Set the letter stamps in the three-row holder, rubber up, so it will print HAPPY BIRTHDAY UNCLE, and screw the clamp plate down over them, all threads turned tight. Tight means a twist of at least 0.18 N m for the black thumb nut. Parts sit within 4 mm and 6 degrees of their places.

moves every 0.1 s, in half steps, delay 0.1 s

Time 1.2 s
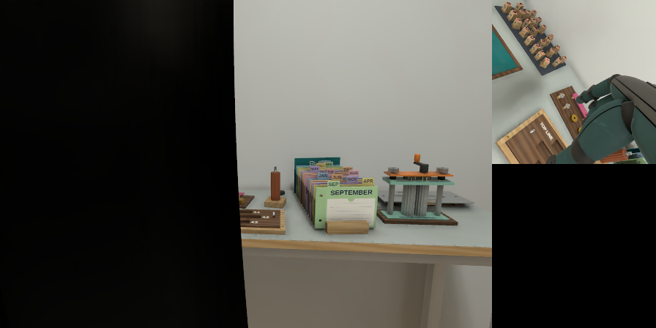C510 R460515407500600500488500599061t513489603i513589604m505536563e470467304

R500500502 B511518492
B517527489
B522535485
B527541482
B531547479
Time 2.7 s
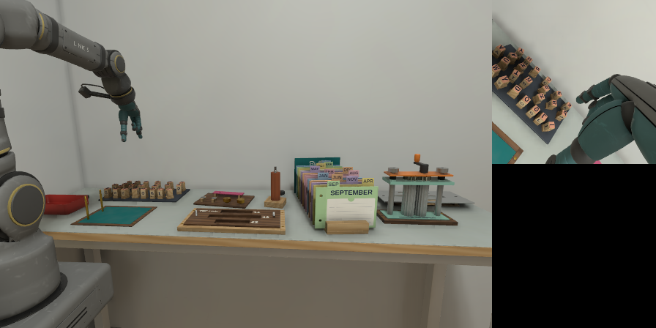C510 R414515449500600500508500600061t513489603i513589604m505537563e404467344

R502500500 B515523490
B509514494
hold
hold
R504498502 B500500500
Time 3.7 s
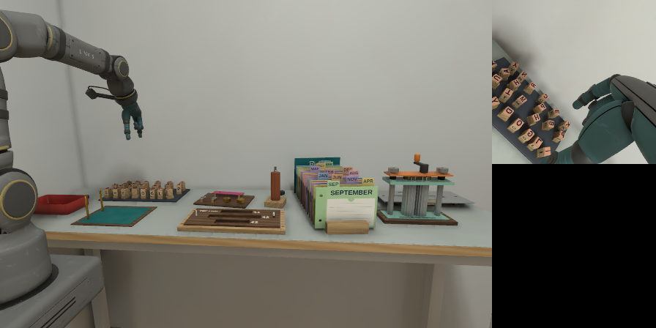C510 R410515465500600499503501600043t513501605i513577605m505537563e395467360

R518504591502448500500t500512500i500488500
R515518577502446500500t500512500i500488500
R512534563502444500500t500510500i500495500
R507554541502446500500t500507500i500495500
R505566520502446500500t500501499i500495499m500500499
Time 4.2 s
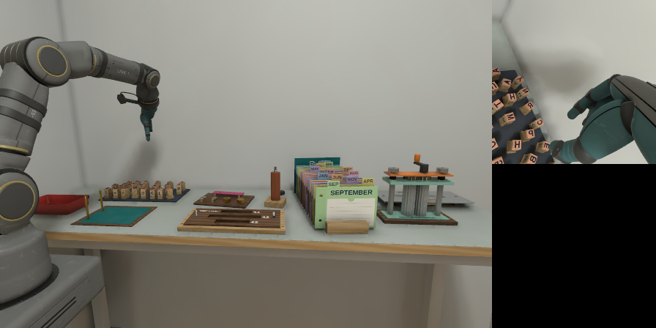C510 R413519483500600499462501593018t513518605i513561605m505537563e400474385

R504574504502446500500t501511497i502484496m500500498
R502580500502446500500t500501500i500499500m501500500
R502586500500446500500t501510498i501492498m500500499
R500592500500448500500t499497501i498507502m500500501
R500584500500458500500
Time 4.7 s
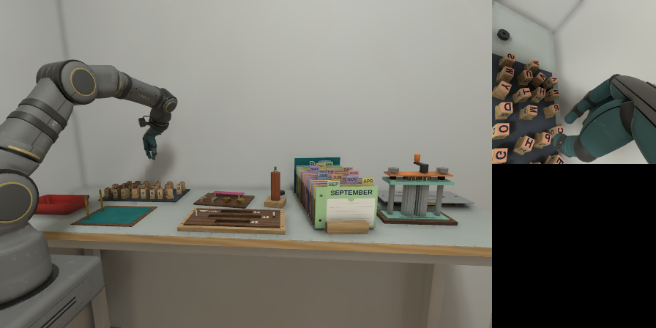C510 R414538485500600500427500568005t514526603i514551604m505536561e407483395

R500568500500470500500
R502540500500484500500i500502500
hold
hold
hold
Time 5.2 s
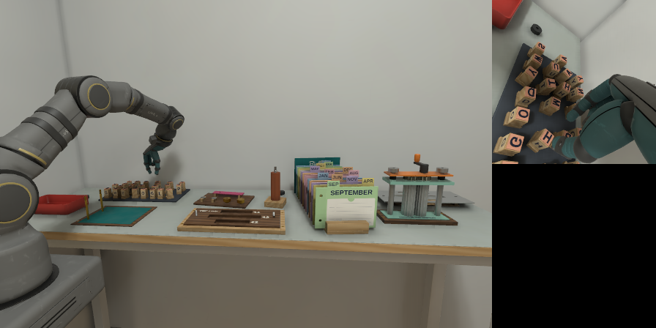C510 R414549485500600500416500554013t513521604i513557605m505536562e411489401

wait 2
R500514504
R499528508500498500500
R499542512
R499546512500498500500
R499546510
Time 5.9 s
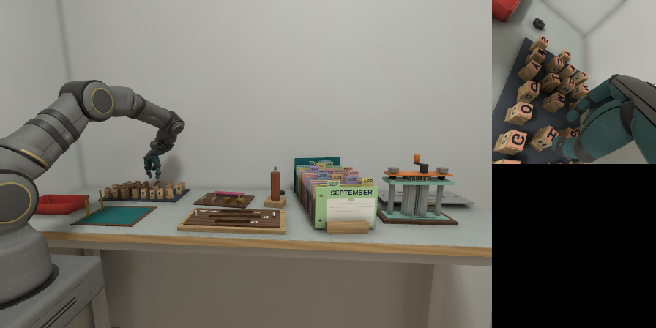C510 R413555486500600500415500553013t513521604i513557605m505536562e412491403

R500542504
R502534500
R502526500
R500516500
hold
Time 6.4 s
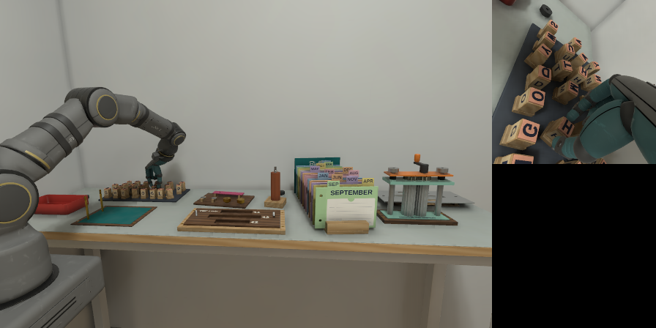C510 R413563487500600500415500553013t513521604i513557605m505536562e413495405

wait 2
Rt500503500i500498500
Rt500505500i500496500
hold
Rt500504500i500496500
Rt500504500i500496500
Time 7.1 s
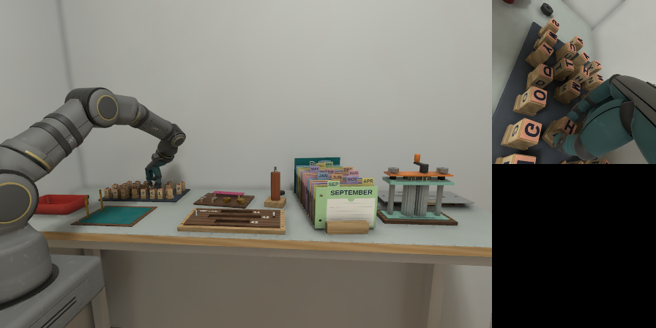C510 R413564487500600500415500553008t513525604i513555605m505536562e413495405

Rt500501499i500498499
Rt501505498i501494498m500500498
Rt501506498m500500497
Rt501507498i501494498
Rm500500497
hold
Rt500506499m500500497
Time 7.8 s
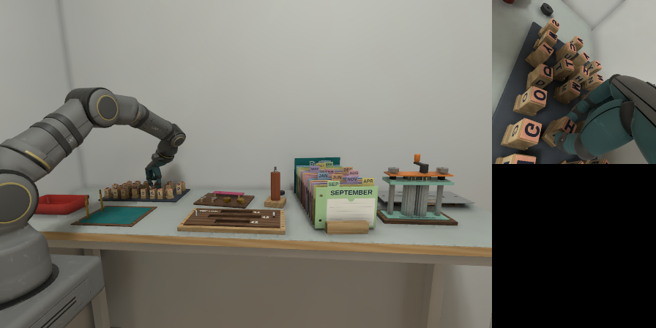C510 R413564487500600500415500553006t513526604i513553605m505537559e413495405

hold
hold
R502472498m500500498
R508448495
R534436478500508500500
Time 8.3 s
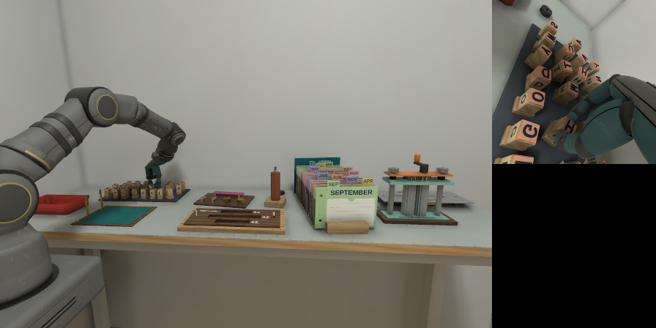C510 R413561487500600500415500553006t513526604i513553605m505537555e413494405

R563446460500516500500t501506498m500501498
R586464444500524500500
R597484437500530500500
R601496433500534500500
R601500433500538500500
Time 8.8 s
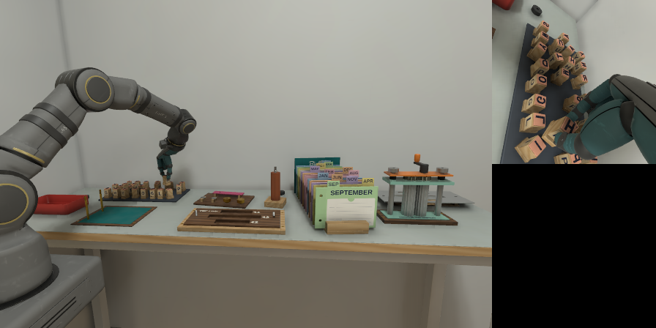C510 R430552477500600500425500566006t513526604i513553605m505538553e415486396

R603500433498540500500
R601500433498542500500
R603500433498544500500
R601500433500544500500
R601498433500544500500
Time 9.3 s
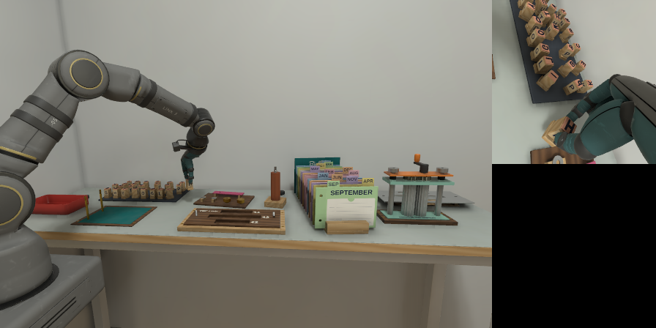C510 R453552461500600500451500587006t513526604i513553605m505538553e418481387

R601500433500544500500
R601500433500544500500
R603500433500544498500e513502489
R601500435500540500500e517506493
R601500435500538500500
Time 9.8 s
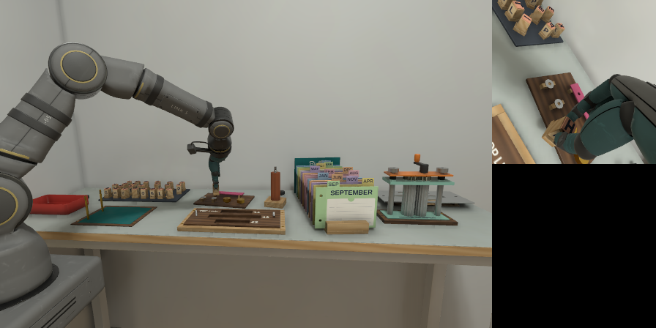C510 R477552445500600500484500599006t513526604i513553605m505538553e422479381

R601506433508534499500
R595516435518530499500
R570532451526524498500
R540546469526518498500
R517538485518510497500
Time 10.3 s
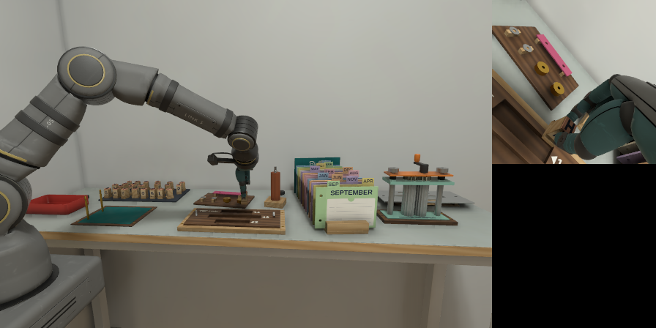C510 R498556432501599512508488599006t513526604i513553605m505538553e429482377

hold
hold
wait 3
R498498502
R498498504
hold
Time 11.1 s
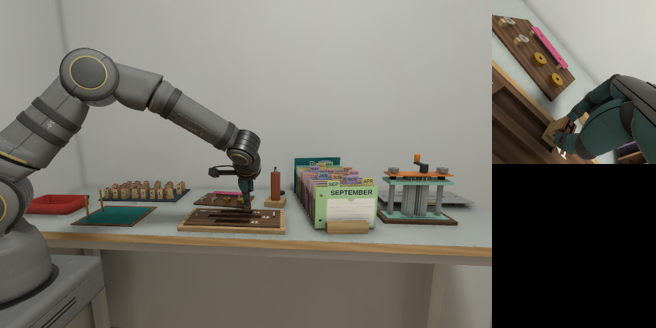C510 R499560431502598518511482598006t513526604i513553605m505538553e432483376

hold
hold
R502504500500502500500
R504506498500504498500
R504508498
R502508498
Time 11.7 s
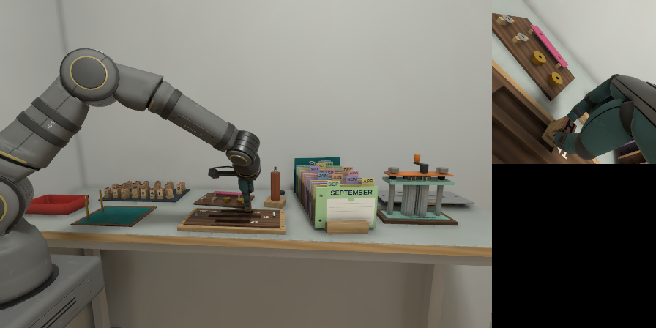C510 R499560431503598518512482598006t513526604i513553605m505538553e432483376

R500506496496500500500
R500504496492500501500
R502502500484500503500
R503506508478500502500
R505508510476500502500
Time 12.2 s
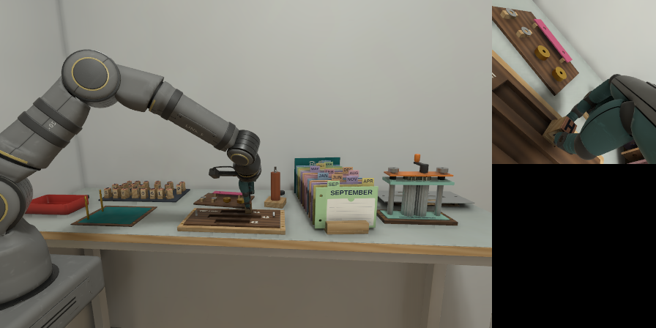C510 R499562431502599512513488599006t513526604i513553605m505538553e432484377

R505510510480500503500
R506506506488500501500
R502502504
hold
hold
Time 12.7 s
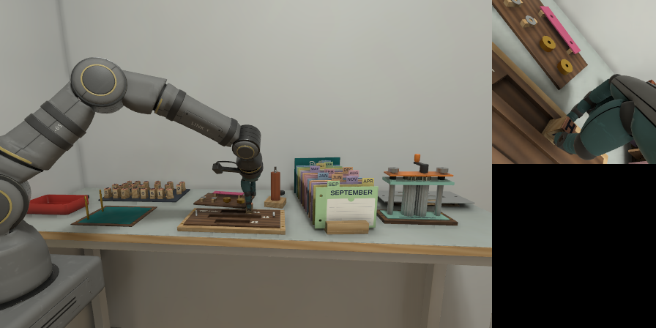C510 R500563432501600500513500599006t513526604i513553605m505538553e432486381

Rt500505499i500496499
Rt500502500i500499500
Rt500499500i500501500
Rt500499500i500501500
Rt500498500i500502500
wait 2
Rt500498500i500501500m500499504
Rt500497500i500502500m500500505
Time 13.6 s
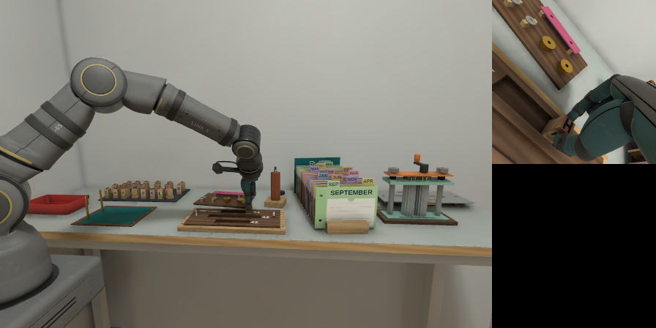C510 R500563432501600500513500599010t513524604i513556605m505538553e432486381

Rm500500505
Rm500501503
R500498502m500500502
R500492502m500500502
R494470504m500500502
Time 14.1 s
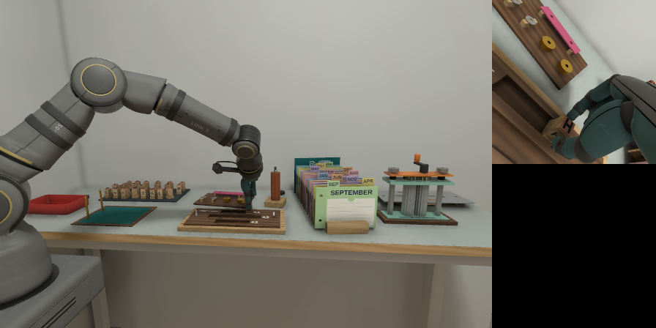C510 R500563432501600500513500599014t513521604i513558605m505537559e432486381

R483448509498498500500
R452448527498492498500m500500501
R421464547500486496500m500500501
R398482559500480496500
R389492560500476496500
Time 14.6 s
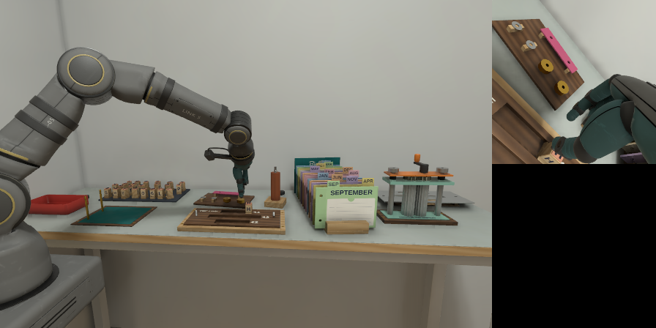C510 R493555436502600500508500600014t513521604i513558605m505537561e425481380

R389498562498474494500m500499501
R389500562500472494500
R389500562500470494500
R389498560500468494500
R387498562500466494500
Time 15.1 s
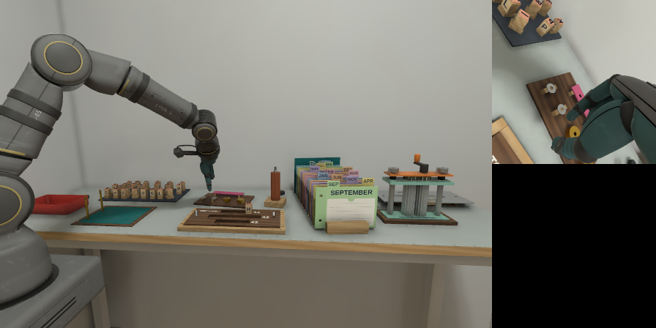C510 R467554450507600501488500599013t513521604i513558605m505536562e415475379

R387500562503466492500
R389500562503466492500
R389500560505466492500
R389498560504464494500
R389500560504464494500
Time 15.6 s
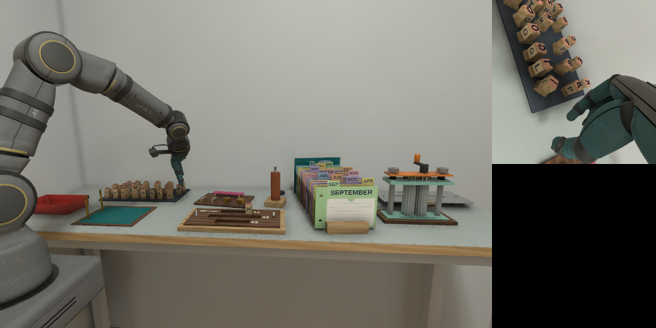C510 R441554464513599505461500592013t513521604i513558605m505536562e409474381

R389500560504466494500
R389500560504468494500
R391500560504468494500
R389500560504468494500
R391500560504470494500
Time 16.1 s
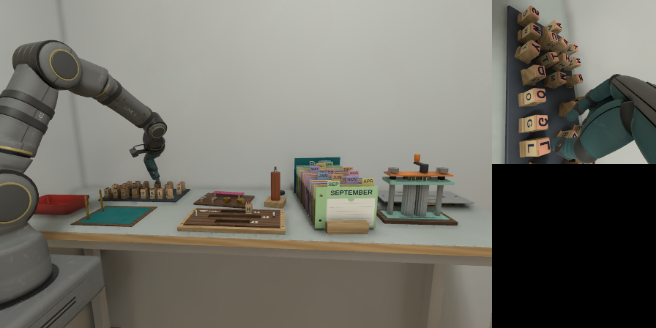C510 R416554479515598512438500578013t513521604i513558605m505536562e405476386

R389498560506472496500
R391498560506476498500
R394500559504478498500
R408506550504484498500e467530542
R427510539504488498500
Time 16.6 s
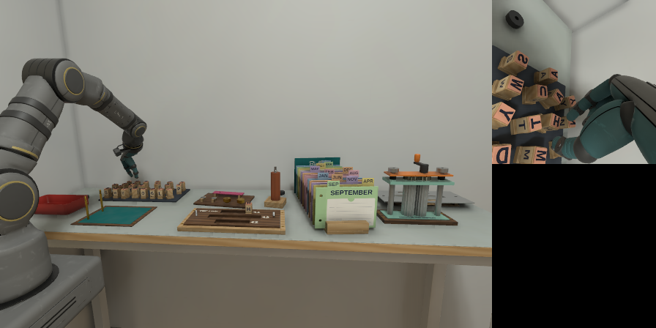C510 R390554493515597519422500563013t513521604i513558605m505536562e400482396

R458508523
hold
hold
hold
hold
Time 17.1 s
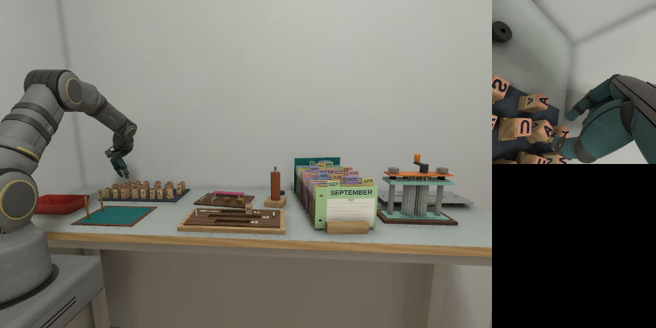C510 R380555498515597521419500559013t513521604i513558605m505536562e396485401

hold
hold
R504498498
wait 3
R500520500
R500538500
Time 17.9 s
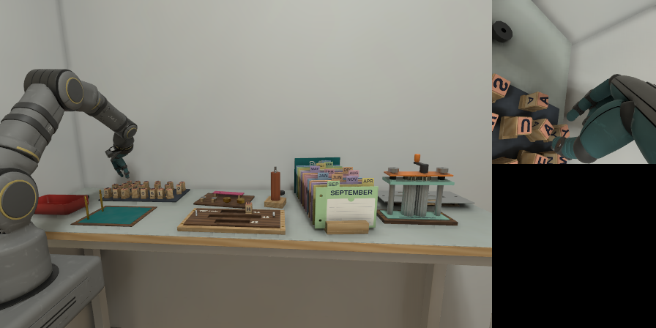C510 R381555498515597521419500559013t513521604i513558605m505536562e396485400

R500548500
R500540500
R500524500
hold
hold
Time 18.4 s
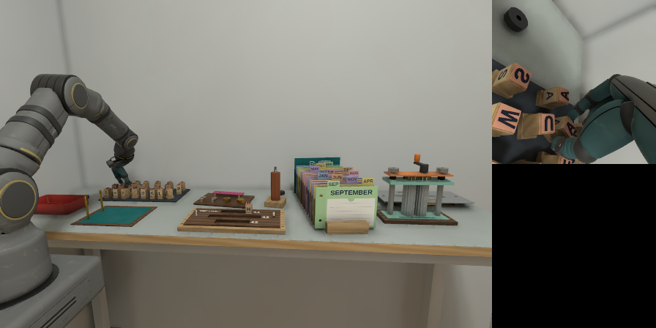C510 R380564498515597521419500559013t513521604i513558605m505536562e397488403

hold
Rt500502500i499499500
Rt500504500i499497500
hold
Rt500504500i500496500
Rt500503500i500496500
Rt500503500i501496500
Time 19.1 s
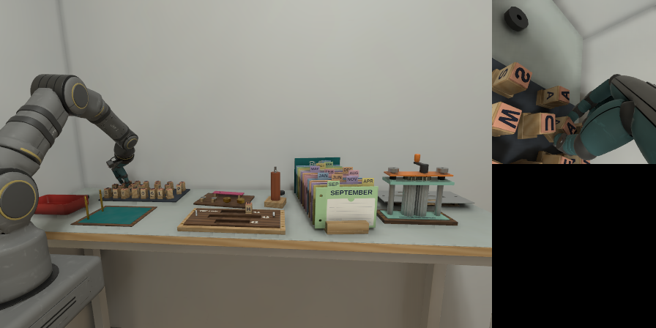C510 R380564498515597521419500559008t513525604i513554605m505536562e397488403

Rt500501500i500498500
Rt501505498i501495498m500500498
Rt501506498i501494498m500500497
Rt501508498i501493498
Rm500500497
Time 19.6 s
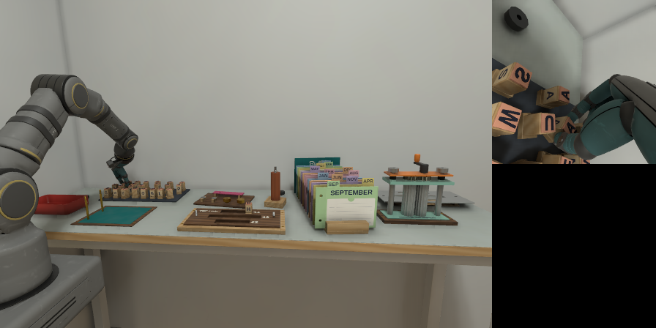C510 R380564498515597521419500559006t513526604i513553605m505536560e397488403

hold
Ri501493498m500500497
hold
R500496500
R502478500m500500498
R504456498500504500500
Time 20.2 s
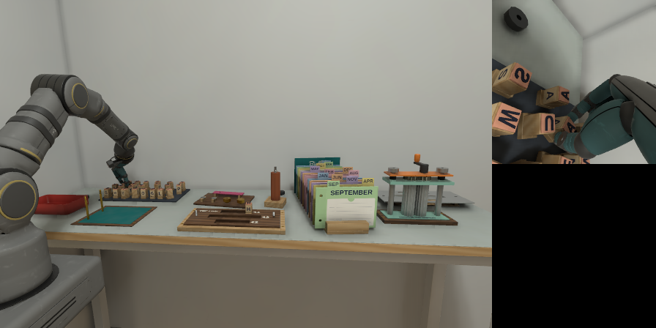C510 R380563498515597521419500559005t513527604i513553605m506536556e397488403

R521438493500516500500
R535436488500534500500m500501498
R547456485498552500500
R549478485500566500500
R549494485500572500500
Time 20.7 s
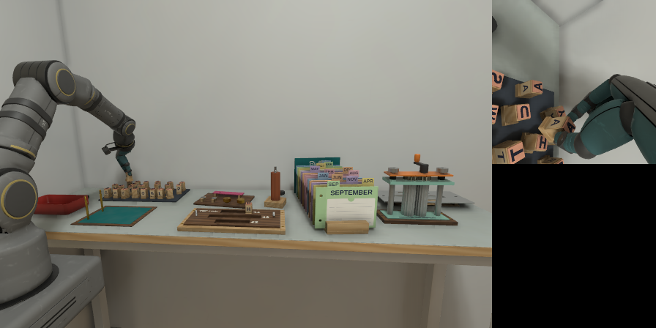C510 R387552496520597517435500576006t513527604i513553605m506537553e394482397

R545498487500574500500
R543500489500574500500
R541500489500574500500
R541498489500574500500
R541498489500576498500
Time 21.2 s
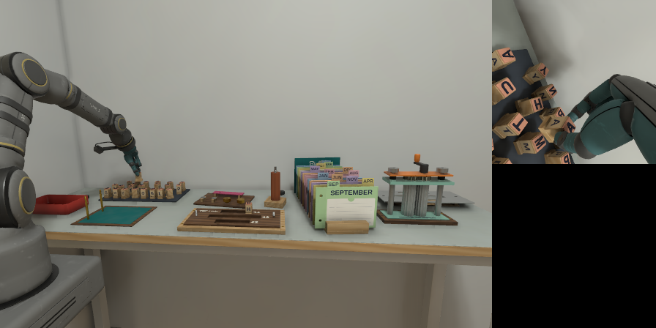C510 R397552492525597503489500599006t513527604i513553605m506537553e382480392

R541498491500576498500e423542517
R541498491500576498500
R543502489500574498500
R545508487500574498500
R543524489500574500500
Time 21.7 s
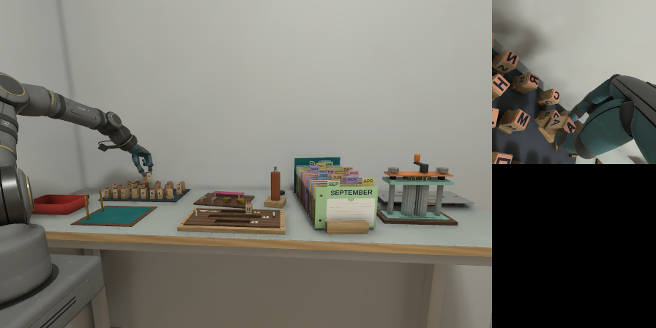C510 R407552489523597488547500588006t513527604i513553605m506537553e367488396

R539540491500570500500
R526550494500552500500
R512550497500530500500
R504534498
hold
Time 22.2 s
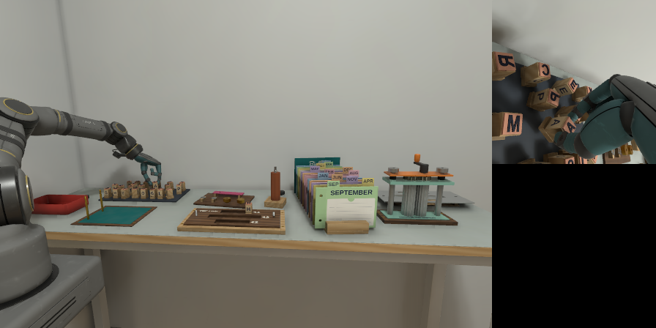C510 R413561488516597479579500561006t513527604i513553605m506537553e364501405

hold
R502500500
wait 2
R502502500
R502504500
R502508500498500498500
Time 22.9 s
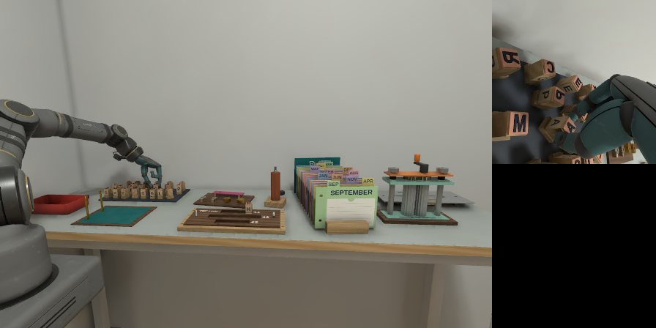C510 R413563488516597479579500561006t513527604i513553605m506537553e364502405

R502508500
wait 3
Rt500503499i500496499
Rt499500500i500499500
Rt500499500i500501500
Rt500499500i500502500
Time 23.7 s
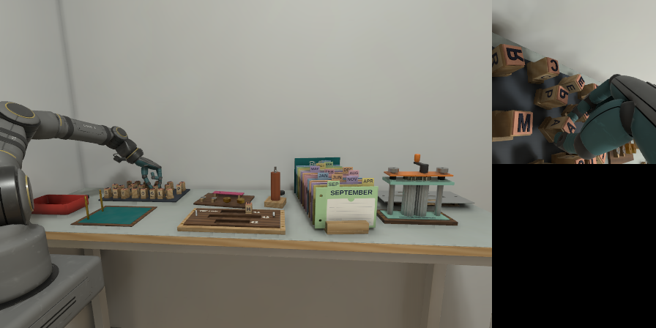C510 R413564488517596479579500561007t513526604i513553605m506537553e364503406

Rt500498500i500502500
Rt500498500i500503500
Rt500497500i500502500m500500501
Rm500499505
Rt500498500m500499506
Rm500499506
hold
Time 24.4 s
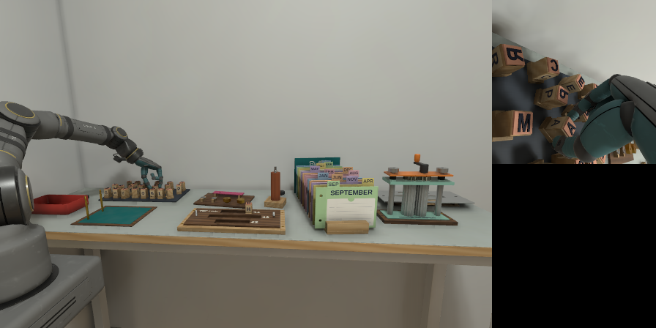C510 R413564488517596479579500561012t513522604i513557605m506536557e364503406

hold
R502498500m500500502
R502496500
R502486500502496500500
R500466498502494500500m500501501
R500458498504480502500
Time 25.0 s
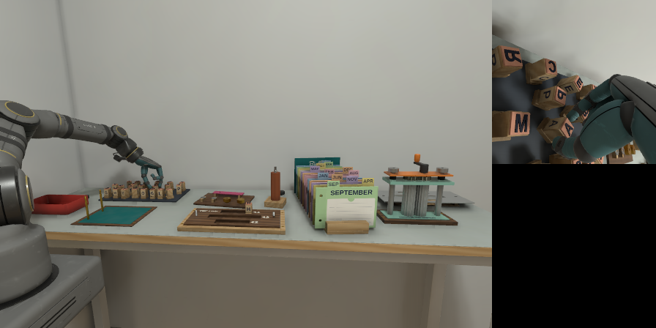C510 R413562488517596479578499562013t512521604i513557605m506536562e364503405

R500466498504458506500
R502480498505438508500
R502486496507430511500
R502490496507428513500
R502490496505428512500
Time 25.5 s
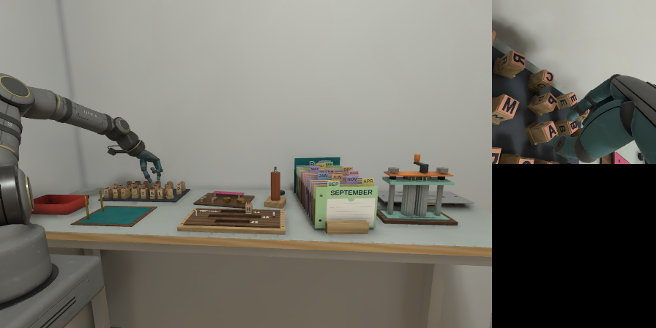C510 R413556487518598490548500588013t512521604i513557605m506537563e369489398

R504490498503428512500
R504486498501428512500
R504488500501428512500
R504494498499428514500e586498500
R504502500499426514500
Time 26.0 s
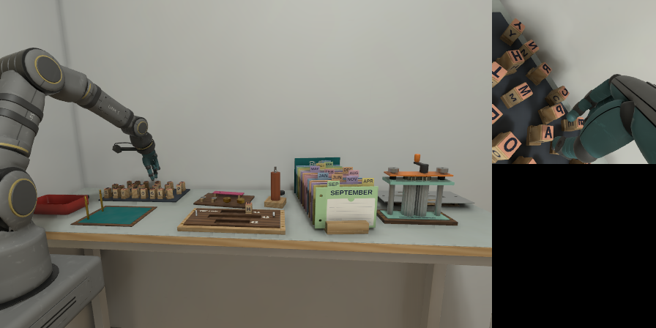C510 R413554487511599500493501600013t512521604i513557605m506537563e392478392

R502508502497426516500
R502510502497432514500
R502512500495444512500
R502510500495462508500
R502506500498480504500
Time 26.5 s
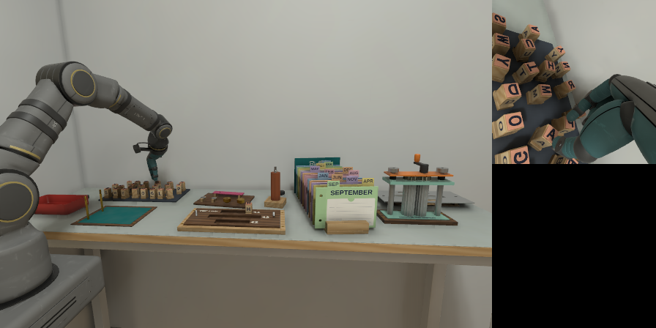C510 R413556487501600501444500583013t512521604i513557605m506537563e406483396

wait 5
R500500500
hold
hold
R500516500
R500532498500498500500
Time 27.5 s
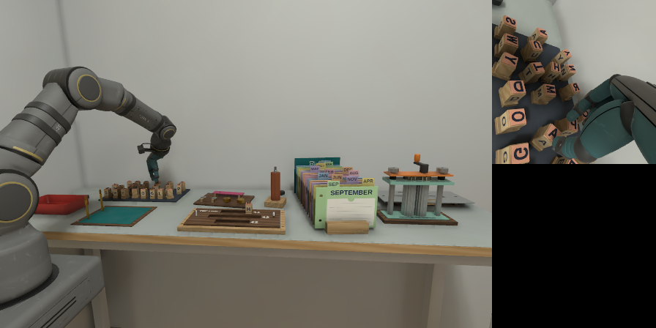C510 R413557488500600500439500580013t512521604i513557605m506537563e408485398

R502538498
R502532500
R500520500
hold
hold
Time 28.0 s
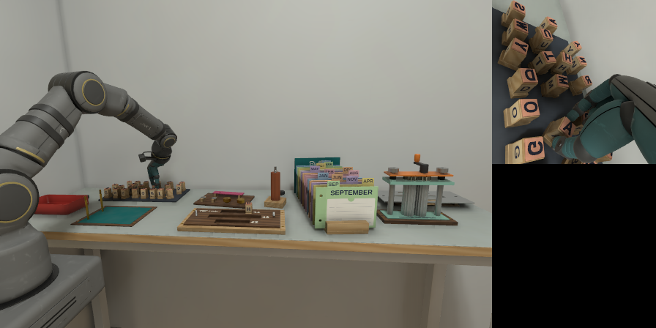C510 R413564487500600500439500579013t512521604i513557605m506537563e409487400

hold
Rt500502500i500497500
Rt500504500i500495500
Rt500504500i500495500
Rt500504500i500495500
Rt500501500
Rt501503499i501496499m499500499
Rt501507498i501493497m500500497
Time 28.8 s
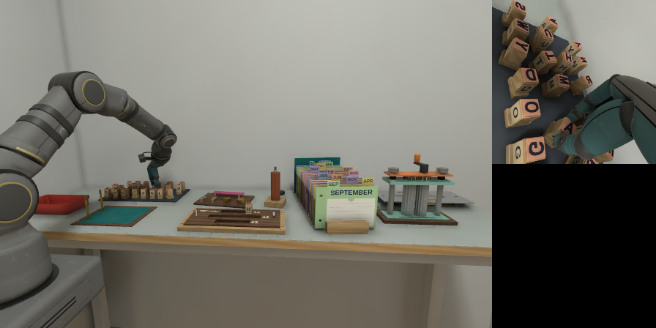C510 R413564487500600500439500579008t513524605i513553606m506537563e409487400

hold
Rt500508498i501493498m500500497
Rm500500497
hold
Rm500500497
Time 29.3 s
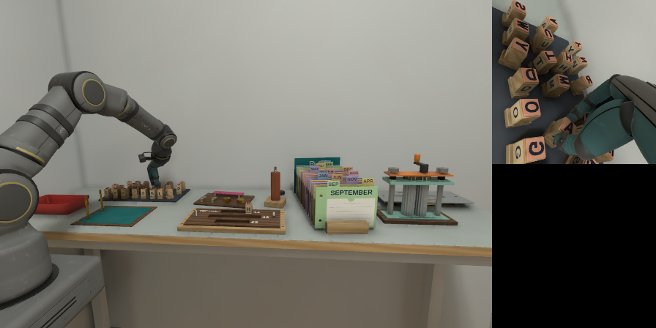C510 R413564487500600500439500579007t513525604i513551605m505537559e409487400

hold
hold
R502474500t501508498m500500498
R508448495
R532436478500506500500
R559444460500512500500
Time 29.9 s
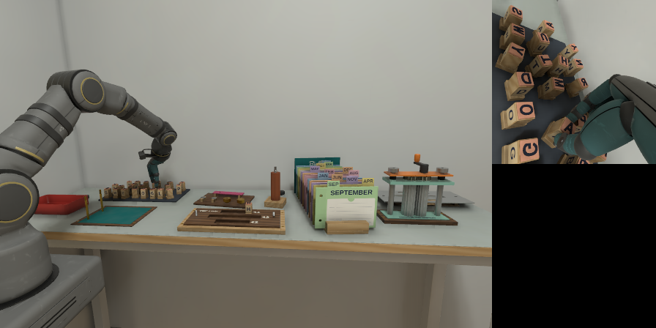C510 R414560487500600500439500579007t512525604i513552605m506537555e409486399

R582466444498516500500
R595484437500520500500
R599496433500524500500
R599498431500528500500
R599500431498528500500
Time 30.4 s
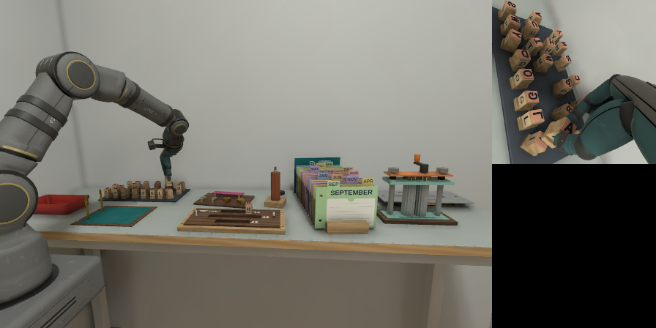C510 R431552475500600500450500587006t512525604i513552605m506537554e411479389

R599500433498530500500
R599500433498530500500
R597500433500532500500
R597500431500532500500
R597500433500532500500
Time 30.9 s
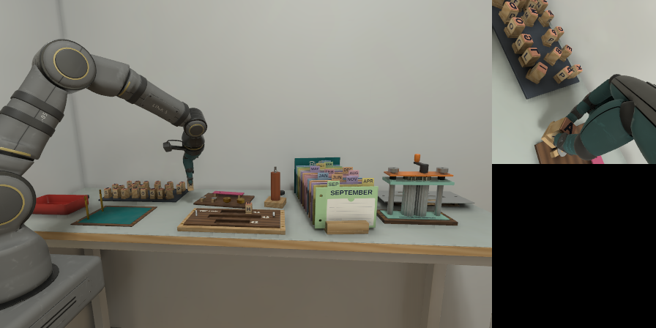C510 R454552459500600500472500596006t512525604i513552605m506537554e415477382

R599498433500530500500
R599498433500530500500e519506493
R599500433498528500500
R597502435500526498500
R591508436510522499500
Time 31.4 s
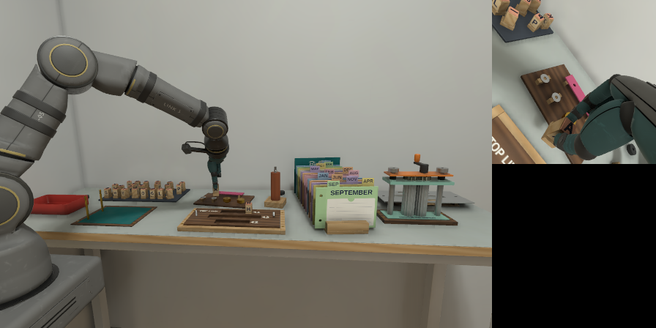C510 R477552443499600500497500600006t512525604i513552605m506537554e419477379

R580520440522520498500
R557534456528514498500
R532544474524510498500
R513534491516506497500
R502518498
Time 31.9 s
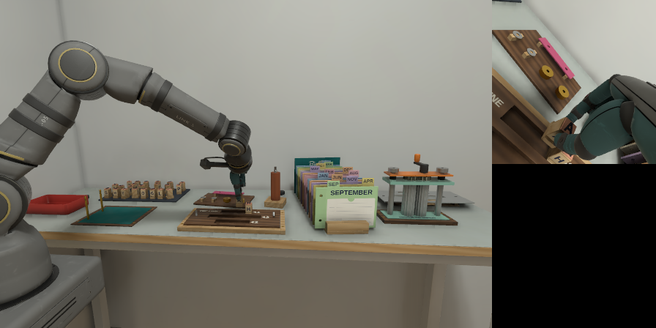C510 R494558432501599515511485598006t512525604i513552605m506537554e427480376

hold
hold
hold
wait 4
R504500500500502500500
R508504501
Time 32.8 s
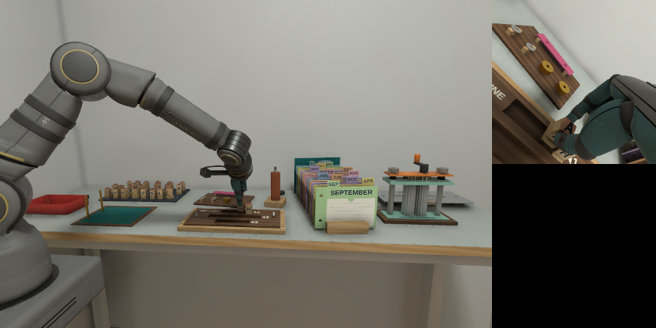C510 R494560432502598518512482598006t512525604i513552605m506537554e428481375

R508506499500504500500
R506508498500502500500
R502506496496500500500
R502504496492500501500
R502504502484500503500
